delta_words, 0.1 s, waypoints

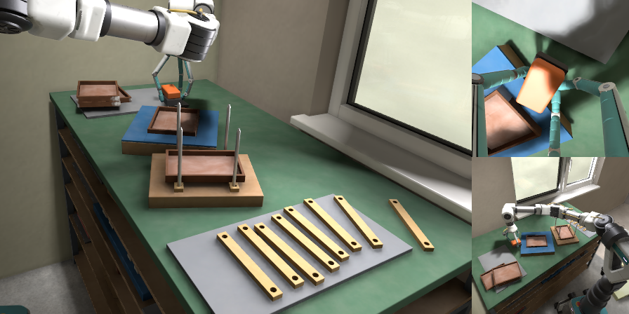R -169 431 1285, -4 100 -8, 90 7 44, 36, tips 0 -42 199, 4 14 194, -6 15 193. Base. Camera 1290, 4 44 90, 100 -8 0

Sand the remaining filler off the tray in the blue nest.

R right 0 tipaway 0 close 15t500537491i496484496m502471493 B500500500
